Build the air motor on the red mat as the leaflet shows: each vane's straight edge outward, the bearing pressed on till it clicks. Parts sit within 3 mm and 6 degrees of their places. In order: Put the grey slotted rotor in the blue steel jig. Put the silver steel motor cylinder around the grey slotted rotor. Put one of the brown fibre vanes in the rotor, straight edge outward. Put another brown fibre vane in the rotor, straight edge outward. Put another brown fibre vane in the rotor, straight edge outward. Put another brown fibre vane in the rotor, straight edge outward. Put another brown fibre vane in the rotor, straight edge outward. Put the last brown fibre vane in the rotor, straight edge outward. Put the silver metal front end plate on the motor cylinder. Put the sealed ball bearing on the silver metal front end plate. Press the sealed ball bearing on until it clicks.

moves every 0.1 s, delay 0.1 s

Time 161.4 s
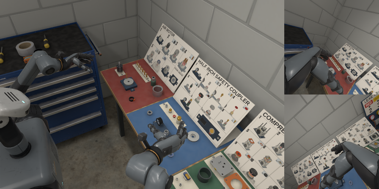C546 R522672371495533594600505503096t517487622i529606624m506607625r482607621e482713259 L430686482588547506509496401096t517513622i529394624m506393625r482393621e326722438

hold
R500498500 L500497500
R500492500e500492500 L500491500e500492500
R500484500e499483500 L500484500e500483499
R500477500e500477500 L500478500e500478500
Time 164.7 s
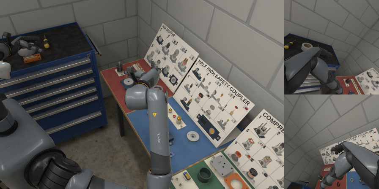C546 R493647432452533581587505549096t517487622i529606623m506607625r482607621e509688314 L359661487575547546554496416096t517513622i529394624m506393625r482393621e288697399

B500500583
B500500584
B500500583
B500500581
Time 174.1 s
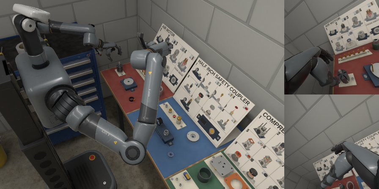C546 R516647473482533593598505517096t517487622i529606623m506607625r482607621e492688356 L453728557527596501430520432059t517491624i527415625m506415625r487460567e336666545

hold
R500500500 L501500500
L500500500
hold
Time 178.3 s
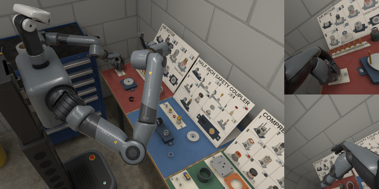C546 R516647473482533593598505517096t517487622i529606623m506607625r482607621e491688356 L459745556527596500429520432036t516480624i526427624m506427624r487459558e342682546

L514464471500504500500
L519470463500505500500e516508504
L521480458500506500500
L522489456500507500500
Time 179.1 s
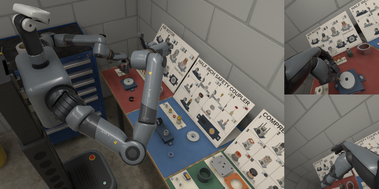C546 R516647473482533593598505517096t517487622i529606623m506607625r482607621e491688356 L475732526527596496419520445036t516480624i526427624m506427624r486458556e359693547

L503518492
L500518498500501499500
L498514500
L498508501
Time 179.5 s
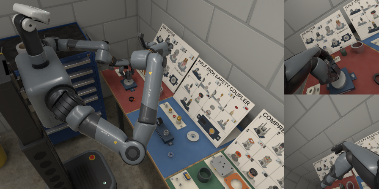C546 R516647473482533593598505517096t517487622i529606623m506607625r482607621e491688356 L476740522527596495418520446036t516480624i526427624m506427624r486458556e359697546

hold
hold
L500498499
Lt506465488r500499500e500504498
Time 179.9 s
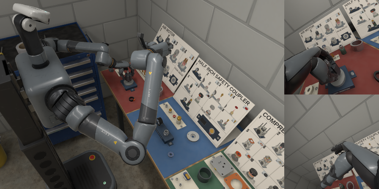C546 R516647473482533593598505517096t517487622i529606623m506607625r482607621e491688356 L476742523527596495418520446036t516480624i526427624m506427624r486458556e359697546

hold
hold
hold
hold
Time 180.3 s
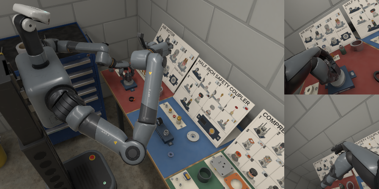C546 R516647473482533593598505517096t517487622i529606623m506607625r482607621e491688356 L476742523527596495418521446036t518480624i526427624m506428624r486457556e359698545

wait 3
L499500501500500501500
L498502502500500503500
L498504503501500503500
L499506503501500502500
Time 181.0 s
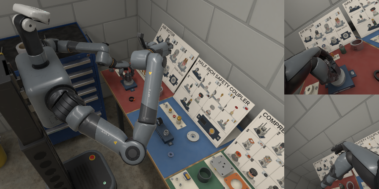C546 R516647473482533593598505517096t517487622i529606623m506607625r482607621e491688356 L475743523525597495418518446036t518480624i526427624m506428624r486457556e360698545

L500507501
L500507500
L499506499
L499504499
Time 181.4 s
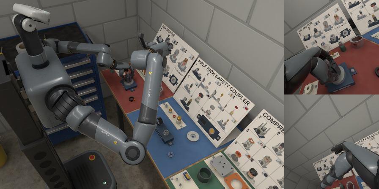C546 R516647473482533593598505517096t517487622i529606623m506607625r482607621e491688356 L475747524523597496418518446036t518480624i526427624m506428624r486457556e360699545

hold
L499500499
hold
hold
hold
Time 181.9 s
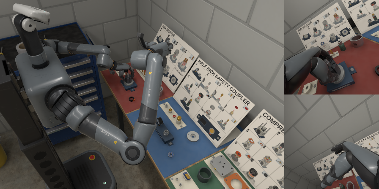C546 R516647473482533593598505517096t517487622i529606623m506607625r482607621e491688356 L475747524524597496418518446036t518480624i526427624m506428624r486457556e360699545

Rr501492501
Rr503463497
Rr505438472
Rr504447451
Rr501474456
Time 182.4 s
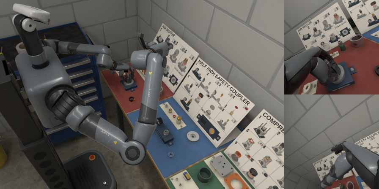C546 R516647473482533593598505517096t517487622i529606623m506607625r487545594e491688356 L475747524524597496418518446036t518480624i526427624m506428624r486457556e360699545

Rr500494476
Rr500498492
Rr500500495 Lt503465488m500516495
Rr500501496 L500498500
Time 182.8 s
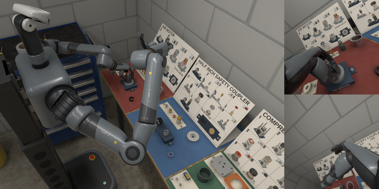C546 R516647473482533593598505517096t517487622i529606623m506607625r487539569e491688356 L475747524524597496418518446036t518480624i526427624m506428624r486457556e360699545

hold
hold
hold
Rt500504501i500496501m500496500 L500500500t502478495i499511498m500510497
Rt500510502i499491501m500490500 Lt500496500i500502500m500502500
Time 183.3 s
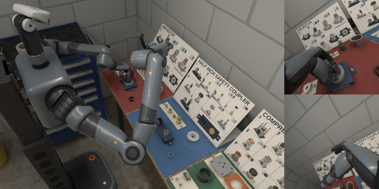C546 R516647473482533593598505517096t517488622i529605624m506606625r487540567e491688356 L476747524523597496418518446036t517480624i526427624m506427624r486457556e360699545

Rt500503501i500498501m500498500 Lt500501500i500499500m500499500
Rt500515503i500493501m500492500r500500498 L499500499t500501500i500499500m500499500
Rt500504500i500496500m500496500r500501500 Lt500501500i500498500m500498500
Ri500497500m500495500r500500501 Lt500502500i500498500m500498500
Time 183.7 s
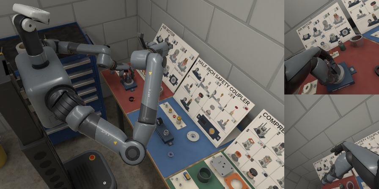C546 R516647473482533593598505517079t517501625i528596627m506597625r487540566e491688356 L475747524524597496418518446041t516483624i526425625m506425625r486457556e360699545

Ri500502498r500500501 Lt501508500i501493500m500493500r500501503
Ri500501499 L500500500t501508499i501490500m500489499r500502506
Rt500513501i500495501m500493500r500500498 Li501493500m500493500r500503506
Rt500499500i500499500m500500499r500500499 Lt500502500i500498500m500498500r500502506
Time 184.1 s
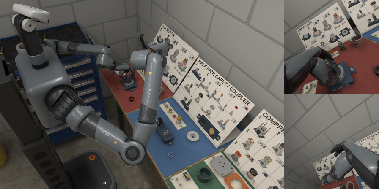C546 R516647473482533593598505517078t517501624i528596625m506594625r487540566e491688356 L475747524523597496418518446058t517490623i527416625m506415624r487459561e360699545

Rt500497500m500502500r500500501 Li500502500m500502500r500501505
Rr500500501 Lt500499500
R500502501499500500500 L500498500i500501500
R500507503497501499500 L500494500
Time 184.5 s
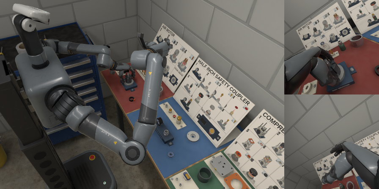C546 R516648473482533593598505517082t517498624i528596625m506596625r487540567e491688356 L475747524524597496418518446056t517490623i527417625m506417625r487460566e360699545

R500515505494501498500 L500486499
R500527510490502498500 L500476499
R501538514486503497500 L499467501
R501547517482504496500e508494512 L498463506500498500500
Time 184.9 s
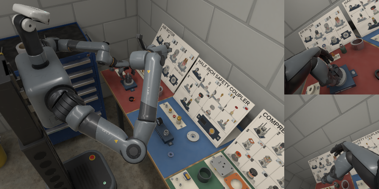C546 R516659477486546587599504513082t517498624i528596625m506596625r487540567e493686357 L475738524524597496418518446056t517490623i527417625m506417625r487460566e360695547

R501551519480505495500e510496518 L497465514501496501500
R501552520480505495500 L493472527503494501500
R501553520480505495500 L489478539505492501500e488482504
R500553520480506494500 L486485548506489500500e484483502
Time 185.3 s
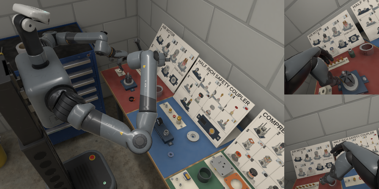C546 R517683485496571571600500506082t517498624i528596625m506596625r487540567e497684367 L472725535522597503422519440056t517490623i527417625m506417625r487460566e358687550

R500553520481506494500 L485489554506487500500e483482502
R500553520481506494500 L484491557507487500500e484482501
R500554521481506494500 L484491557507487499500e485483500
R500553521481506493500e504499543 L484491557507487499500e488486499
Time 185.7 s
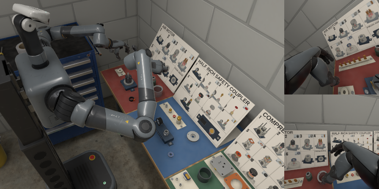C546 R518707493509588547600491498082t517498624i528596625m506596625r487540567e500686383 L466721560521596516435526428056t517490623i527417625m506417625r487460566e351679550

R499553520482505493500e505486543 L484491555507488499500e491489499
R500550517485504494500e504479541 L486492549507489498500
R501545512488504496500e502480535 L489494539506491498500
R500537506493503497500e500485527 L493495526504494499500
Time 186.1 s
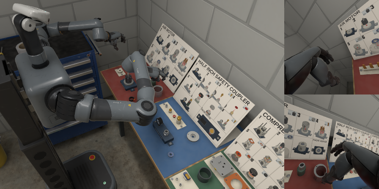C546 R518729499520595525598481495082t517498624i528596625m506596625r487540567e501679401 L459718581520594528448534422056t517490623i527417625m506417625r487460566e347676549

R500527502497501499500e499491517 L496497514502496500500
R500517500499500500500e500492508 L498498506
R500509499e500495505
hold
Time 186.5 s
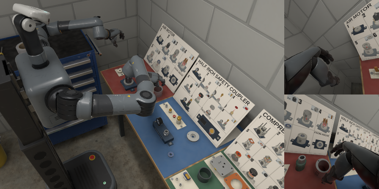C546 R519738500522595522598479494082t517498624i528596625m506596625r487540567e501676405 L458717585519593530451536420056t517490623i527417625m506417625r487460566e347675550

hold
hold
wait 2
R501503501
R503506502e499497506
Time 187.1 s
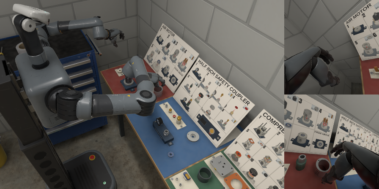C546 R519738500521595522598479494082t517498624i528596625m506596625r487540567e501676405 L458717585519593530451536421056t517490623i527417625m506417625r487460566e347675550

R506512504e499494509
R508516506e498499509
R510521506e497502510
R509522506e496501512
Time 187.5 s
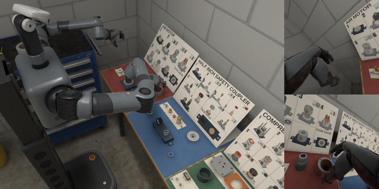C546 R522745502521595522598479494082t517498624i528596625m506596625r487540567e500675409 L458717585519593530451536421056t517490623i527417625m506417625r487460566e347675550

R506521505e496503511
R504520502e497502508
R502516501e497501509
R500511501e498498506
